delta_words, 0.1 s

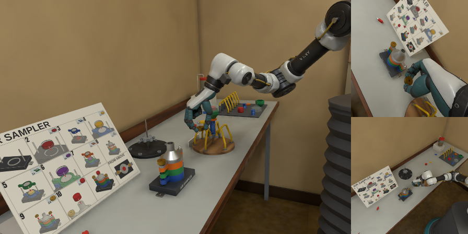R 67 290 860, 8 100 1, -100 8 -3, 19, tips 14 31 124, 24 64 125, 6 66 125, -10 43 56, -22 42 51. Base. Camera 461, -2 28 96, 100 7 0

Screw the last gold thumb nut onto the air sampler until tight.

R left 31 near 5 ccw 10 tipleft 1 close 16t502518494i498492498m500491496r500500500l500500500 B500500500
